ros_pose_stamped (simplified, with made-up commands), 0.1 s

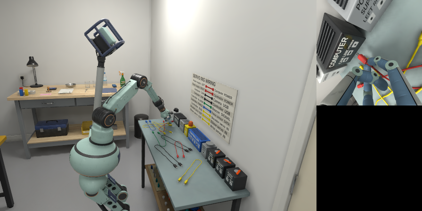R 565 373 55, 54 8 -84, -83 -11 -55, 14, tips 0 28 101, 8 -1 143, -9 -1 143. Base. Camera 4 -1278 795, 24 92 -32, 97 -25 3
pose: {position: {x: 0.5654, y: 0.3733, z: 0.0549}, orientation: {x: -0.722, y: 0.630, z: -0.183, w: 0.218}}
gripper: {position: 0.0139}
thumb: {thumb_x: 0.0000, thumb_y: 0.0281, thumb_z: 0.1007}
index: {index_x: 0.0081, index_y: -0.0005, index_z: 0.1431}
middle: {middle_x: -0.0086, middle_y: -0.0005, middle_z: 0.1430}
base: {forward: 0.0000, left: 0.0000, turn_left: 0.000}

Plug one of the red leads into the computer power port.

pose: {position: {x: 0.5722, y: 0.3717, z: 0.0497}, orientation: {x: -0.698, y: 0.665, z: -0.179, w: 0.198}}
gripper: {position: 0.0169}
thumb: {thumb_x: 0.0000, thumb_y: 0.0280, thumb_z: 0.1008}
index: {index_x: -0.0108, index_y: -0.0017, index_z: 0.1321}
middle: {middle_x: 0.0106, middle_y: -0.0019, middle_z: 0.1321}
base: {forward: -0.0001, left: 0.0002, turn_left: 0.000}
